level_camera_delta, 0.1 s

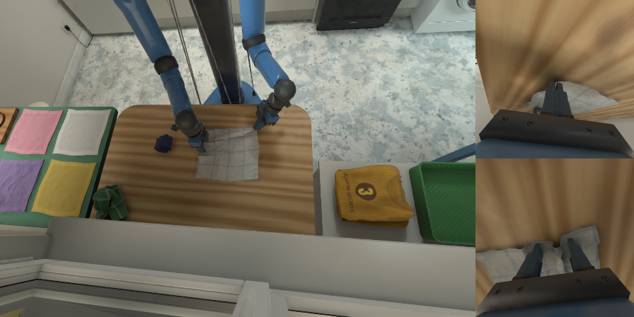R -264 877 370, 0 100 0, 8 0 100, 50. L -15 851 431, -47 86 -18, 31 -3 -95, 2. Base. Camera 1028, -11 94 32, 99 12 0

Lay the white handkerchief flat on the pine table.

R500502506501500500510 L501503508495505492503 B500500500
